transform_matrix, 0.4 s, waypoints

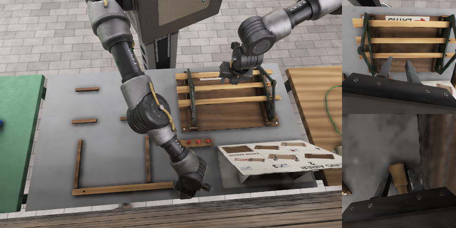R 655 -274 14, -1 0 -100, 91 -41 -1, 48. L 389 80 228, -14 11 -98, 60 80 0, 36. Base. Camera 636 -341 920, -31 19 -93, 48 88 2
right matrix: 0.412 0.911 -0.008 0.655 0.911 -0.412 0.000 -0.274 -0.003 -0.007 -1.000 0.014; gripper: 0.048
left matrix: -0.787 0.600 -0.143 0.389 0.591 0.800 0.105 0.080 0.177 -0.001 -0.984 0.228; gripper: 0.036
base: 0.000 0.000 0.000

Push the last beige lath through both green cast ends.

right matrix: 0.412 0.911 -0.002 0.656 0.911 -0.412 0.002 -0.274 0.002 -0.002 -1.000 0.014; gripper: 0.008
left matrix: -0.787 0.600 -0.143 0.390 0.591 0.800 0.106 0.080 0.177 -0.001 -0.984 0.228
